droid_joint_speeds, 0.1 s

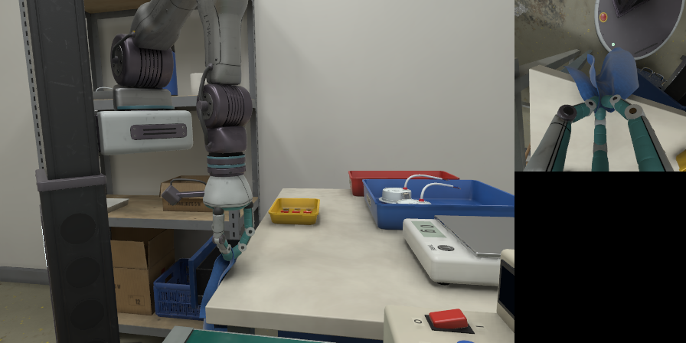R joints 83 60 122 -1 -118, 94 -294 783, 0 1 -100, 82 57 0, 0, tips 0 -6 123, 7 4 123, -4 3 122. Torso joints 666. Camera -153 -757 987, 54 83 -14, 83 -55 -3

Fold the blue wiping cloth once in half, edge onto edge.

[-0.25, 0.14, -0.47, 0.33, 0.25, 0.63, 0.000, 0.000, 0.000, 0.000, 0.000, 0.000, 0.000, 0.000, 0.000, 0.000]
